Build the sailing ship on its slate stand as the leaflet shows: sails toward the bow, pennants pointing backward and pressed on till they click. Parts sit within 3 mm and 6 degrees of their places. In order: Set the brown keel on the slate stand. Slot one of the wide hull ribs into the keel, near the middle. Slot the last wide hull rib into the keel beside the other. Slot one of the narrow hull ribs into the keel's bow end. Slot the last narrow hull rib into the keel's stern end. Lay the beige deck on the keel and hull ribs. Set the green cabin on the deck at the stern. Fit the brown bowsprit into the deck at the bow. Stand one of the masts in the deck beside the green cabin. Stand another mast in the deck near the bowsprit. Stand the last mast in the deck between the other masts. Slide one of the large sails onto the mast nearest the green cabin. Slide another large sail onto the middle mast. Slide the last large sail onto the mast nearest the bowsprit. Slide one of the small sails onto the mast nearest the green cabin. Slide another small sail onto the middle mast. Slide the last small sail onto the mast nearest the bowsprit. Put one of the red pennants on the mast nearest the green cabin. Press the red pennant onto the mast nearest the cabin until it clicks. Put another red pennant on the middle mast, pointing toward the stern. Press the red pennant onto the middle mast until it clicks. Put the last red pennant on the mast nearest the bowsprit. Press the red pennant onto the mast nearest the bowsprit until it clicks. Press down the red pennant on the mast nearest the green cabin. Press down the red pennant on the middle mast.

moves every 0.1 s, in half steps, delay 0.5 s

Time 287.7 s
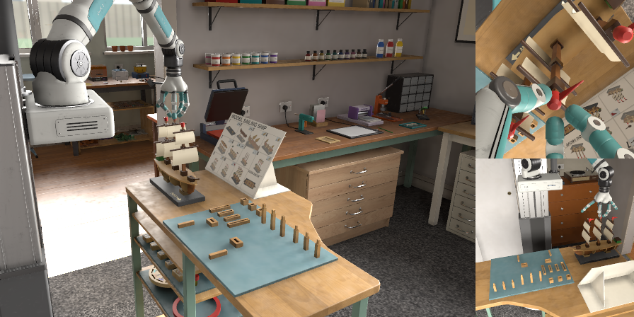C518 R440590669500600500591500542020t500482647i613463629m511515646r489515646l387464629e411465592

Rt500505500m497496500r502497500
Rt500505500
Rt500505500m497496500r503496500
Rt500505500m497496500
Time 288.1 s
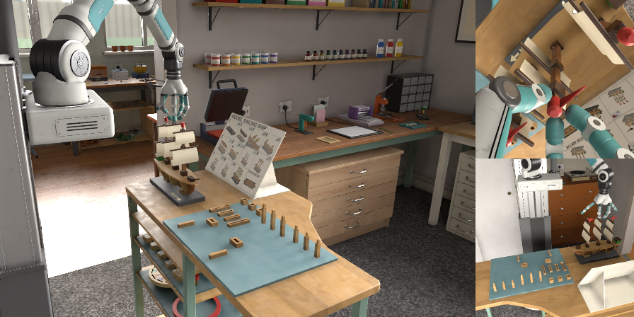C518 R440591669500600500591500542020t500482647i613463629m511515646r489515646l387464629e411466593

Rt500500499m500500499r503496500
Rt500504498m498497498r501498499l500500501
Rt500509495i496501504m495493495r504495496l504501503
Rt500513493i494502505m493491494r505493494l506502505
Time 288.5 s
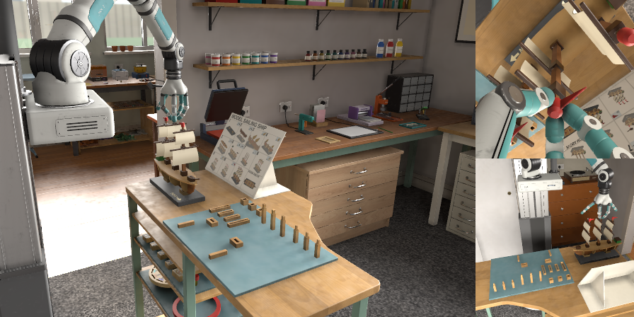C518 R440591669500600500591500542013t500486647i613463629m508512647r491512646l387464629e411466593

Rt500510494i494502505m495492495r504494495l508502507
R496496500498500498500i494502505l506502505
R493494505494498495500i494502505r505494496l504501503
R491490511493498493500i494502505m495492495r505493496l503501502
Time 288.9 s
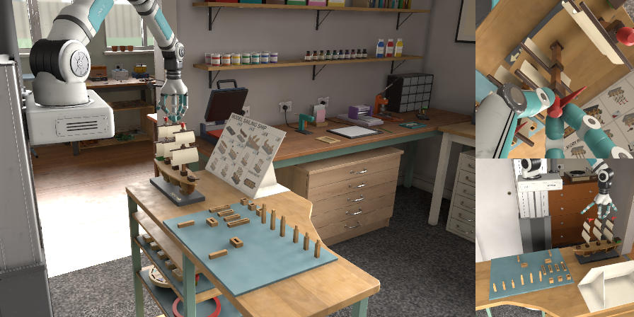C518 R440591669500600500591500542011t500487647i613463629m508511647r492511647l386463628e411466593

R491490513493498493500i494502504l503501502
R491494509492498495500i494502504r505493495l502501501
R494496503t500510494i495502503m494492495l503501502
Ri494502503r505492495l504501502
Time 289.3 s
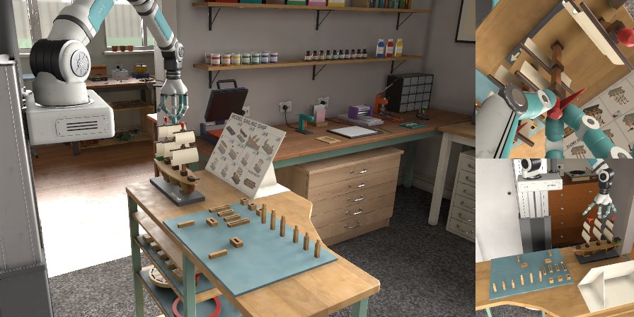C518 R440591669501600499591500542009t500488646i606466635m507511647r492511646l397466637e411466593

Rt500511494l504501502
Ri495501502r506492495
Ri495502502l504501502
R500500498i496501502m494491494l504501502
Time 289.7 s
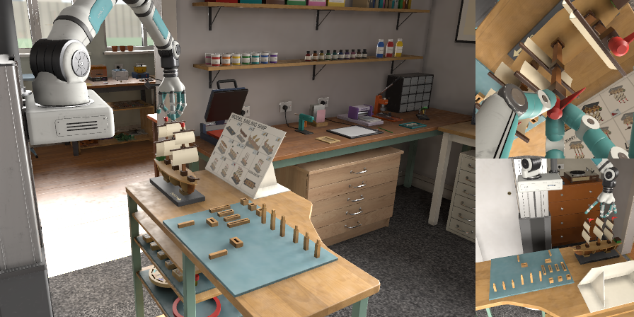C518 R438590672504600493590499544009t500488646i599468640m507510646r492511646l401468640e409469596

R500508498t500512493r506491494l504502502
R498510496m494490494l503501502
Rr507491494l503501501
R498500496
hold
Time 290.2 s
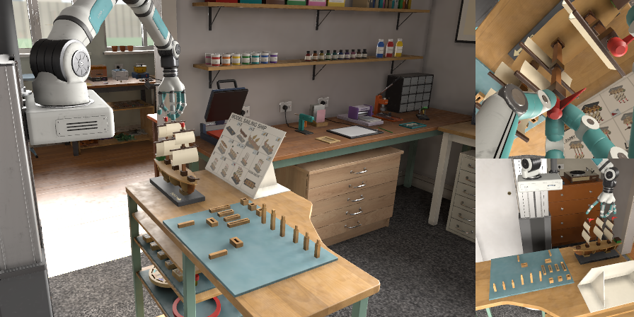C518 R438590672504600493590499544009t500488646i592470644m507510647r492511646l405469642e409469596

hold
R503498490502500500500
R503498486504502500500
R503498488
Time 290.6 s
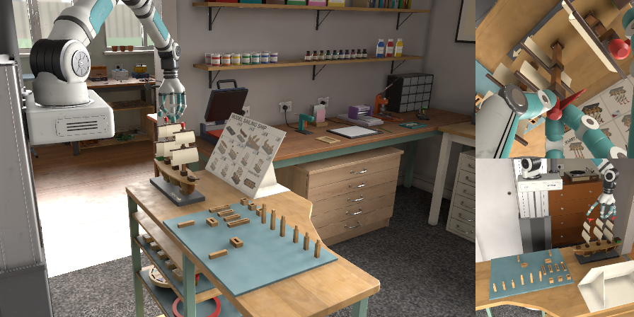C518 R438592672504600493590499544009t500488646i589471645m507510646r492511646l410471645e409470597

hold
hold
hold
R498498496500504500500
R498498496500506500500
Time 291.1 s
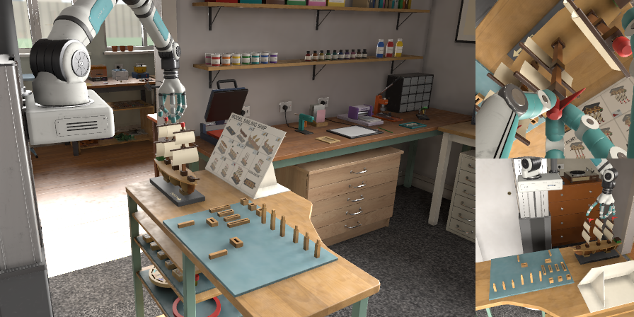C518 R439592671504600494590499543008t500488646i589471645m507510646r492511646l411471645e410469596

R498498496500504500500
hold
Rm493491494r505490494
hold
